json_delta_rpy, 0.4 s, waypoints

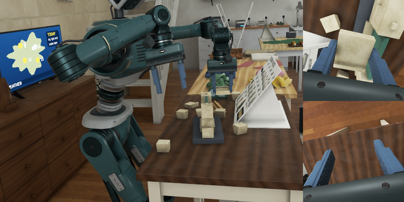R 303 -364 289, 19 -19 -96, -98 -1 -19, 66. L 424 13 189, 1 0 -100, -99 -12 -1, 51. Base. Camera 522 -1350 522, -27 93 -26, 96 26 -7

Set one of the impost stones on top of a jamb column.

{"right": {"position": {"x": 0.1, "y": 0.0, "z": 0.0}, "rotation": {"roll": 0.1, "pitch": 0.2, "yaw": 0.5}}, "left": {"position": {"x": -55.5, "y": 77.4, "z": 7.4}, "rotation": {"roll": 0.1, "pitch": 0.4, "yaw": 0.0}, "grip": 0.39}}
